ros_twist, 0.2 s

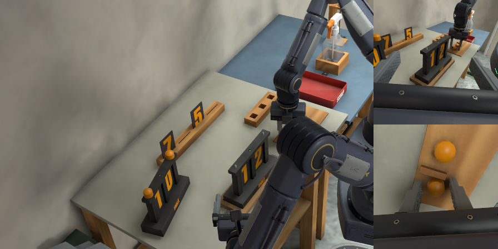R 379 -163 21, -1 0 -100, -99 -15 1, 42. L 373 333 240, 29 -95 -12, -96 -29 0, 110. Base. Camera 56 1143 1259, 36 -67 -65, -92 -37 -13

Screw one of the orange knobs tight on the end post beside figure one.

right_twist: {linear: {x: -0.003, y: 0.002, z: 0.000}, angular: {x: 0.03, y: -0.02, z: 0.00}}
right_gripper: {position: 0.002}
left_twist: {linear: {x: 0.000, y: 0.000, z: 0.000}, angular: {x: 0.00, y: 0.00, z: 0.00}}
left_gripper: {position: 0.110}
cmd_vel: {linear: {x: 0.000, y: 0.000}, angular: {z: 0.00}}
